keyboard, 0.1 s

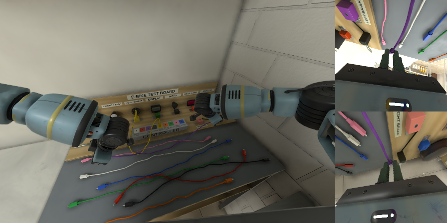R 266 433 441, 57 77 30, -34 -12 93, 12. L -290 433 229, -63 77 1, 15 13 -98, 12. Base. Head -4 40. Camera 522, 0 64 77, 100 0 0

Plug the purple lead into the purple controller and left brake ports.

R> a13 r11 e2 j4 x12 L> a1 r11 w6 i2 q2 l3 x12
